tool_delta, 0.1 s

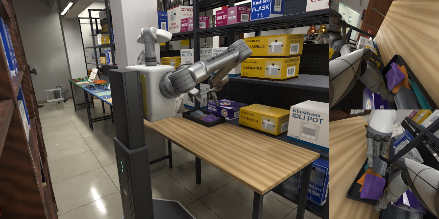R 344 427 1555, 7 100 3, -38 0 92, 73, tips 9 -10 133, 16 112 134, 7 47 80, -11 43 71. L 234 428 1607, 35 90 25, -58 0 81, 73, tips 9 10 133, 16 -112 134, 6 -47 80, -11 -43 72. Base. Camera 597, -2 28 96, 100 6 0

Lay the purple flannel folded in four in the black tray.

R500485497500502502500t500500500i501500500m500500499r500500500 L500500497500501499499t499500500i500500500m500499500r500500500 B500500500
